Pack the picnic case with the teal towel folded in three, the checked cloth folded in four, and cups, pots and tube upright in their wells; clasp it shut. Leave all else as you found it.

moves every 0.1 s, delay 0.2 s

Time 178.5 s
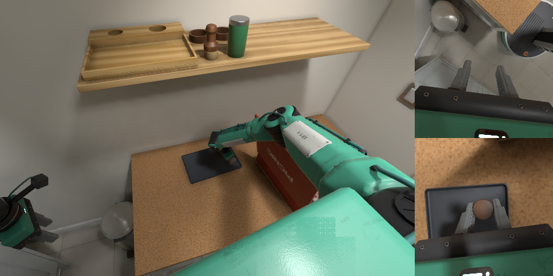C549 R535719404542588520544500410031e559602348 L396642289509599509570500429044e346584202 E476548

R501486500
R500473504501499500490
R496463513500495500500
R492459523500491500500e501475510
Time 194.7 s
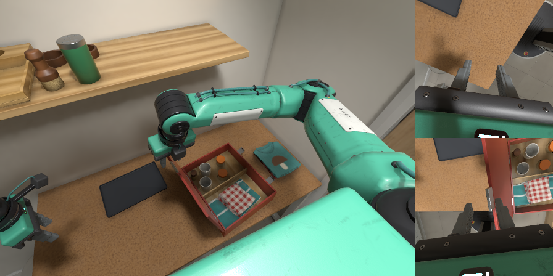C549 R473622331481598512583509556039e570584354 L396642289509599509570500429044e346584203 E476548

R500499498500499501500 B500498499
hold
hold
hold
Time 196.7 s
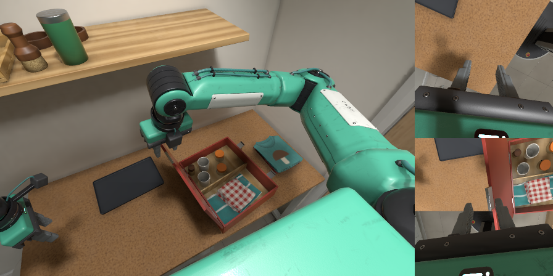C549 R472608331481597512582509557039e567576356 L396642289509599509570500429044e346584203 E476548

Re496510502 L501522500e500524502
Re496510502 L501522500e500524502
Re496511501 L501522499e500524502
Re496510501 L502521499e500523502
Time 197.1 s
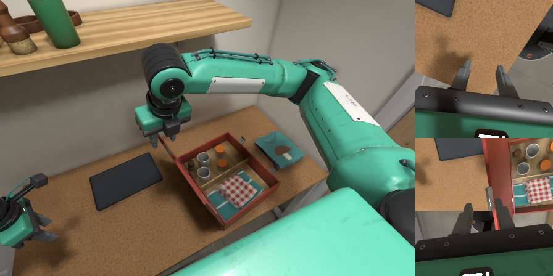C549 R472598331481597512582509557039e565571357 L396642289509599509570500429044e346583203 E476548

Re496510501 L502520499e500522502
Re496509501 L501519499e500521502
R502500499e496509501 L501517499e500520501
Re497508500 L501515500e501518502
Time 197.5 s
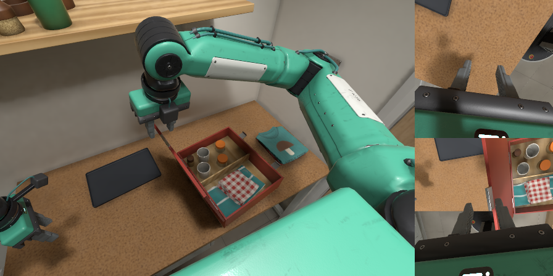C549 R472589331481597512582509556039e564565358 L396642289509599509570500429044e346583203 E476548

R501500499e497507500 L501515500e501516502
Re497507500 L501513499e500514502
L502510499e500513502
Re498505500 L501508500e500511502
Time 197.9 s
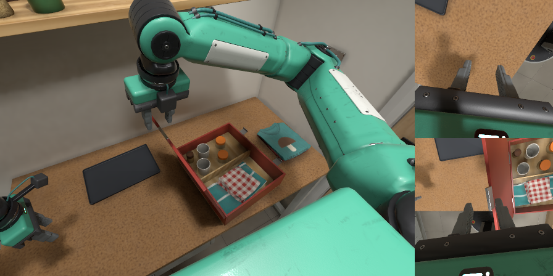C549 R472582331480597512582509557039e562562358 L396642289509599509570500429044e346584203 E476548

L501506500e500508501
L501504499
hold
R502500499
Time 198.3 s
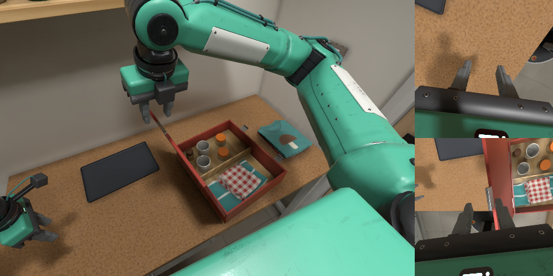C549 R472578331481597512582509557039e561559358 L396642289509599509570500429044e346584203 E476548

hold
hold
hold
R504508500500500500496e507497499
R506516500500500500490e514496499
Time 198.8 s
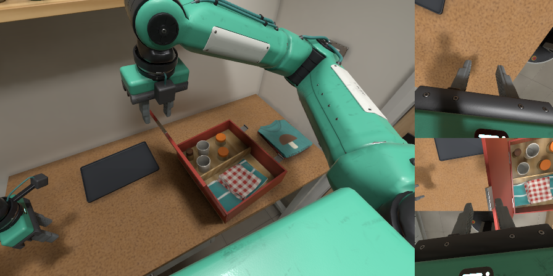C549 R472578331481597512582509557039e562559358 L396642289509599509570500429044e346584203 E476548

R508520501e515503499
R509520501500500500495e512508499
R512518504
R516512508500500501500
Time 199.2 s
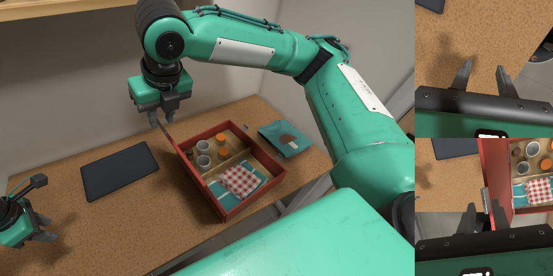C549 R474584331481597512582509556024e566558358 L396642289509599509570500429044e346584203 E476548

R524504514498500503500
R532497519497500505496 L502499500
R539494524497500506500
R542494527497500506500
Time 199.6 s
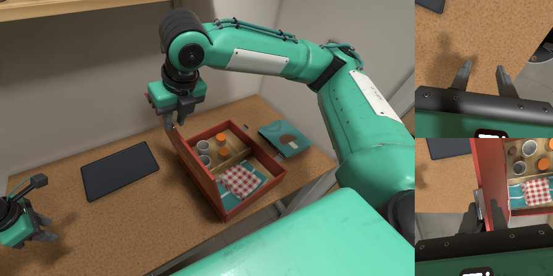C549 R482588336478597510582512556021e576562356 L396642289509599509570500429044e346584203 E476548

R542497528496500506500
R542501528496500507500
R542505528497500507500
R542508527497500507500
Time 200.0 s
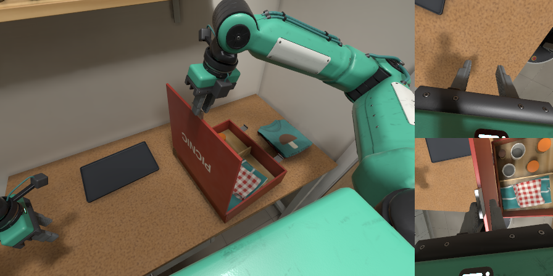C549 R498586347469595505580523555020e599566348 L396642289509599509570500429044e345584203 E476548

R540512526497501506500
R539515526497501506500
R538519525498501507500e535499467
R537522524498501507500e532496468
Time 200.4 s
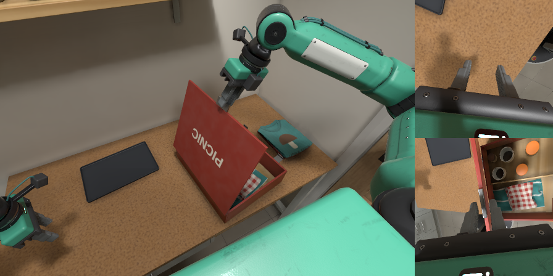C549 R515591359460592501578534554021e620569335 L396642289509599509570500429044e345584203 E476548

R536525523497501507500
R534528523497500507503
R531531522497501507500
R529533519497501507503
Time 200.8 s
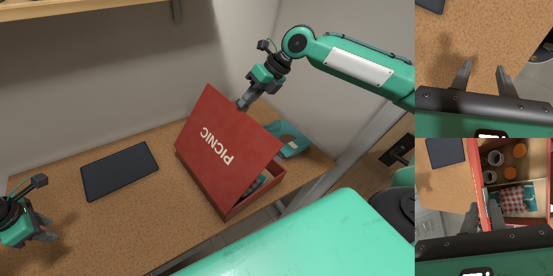C549 R530601370450587497574544551021e633568322 L395642289509599509570500429044e345584203 E476548

R527536517497501507500
R526538516498501506500
R523540515498501506500
R521541513497501507505
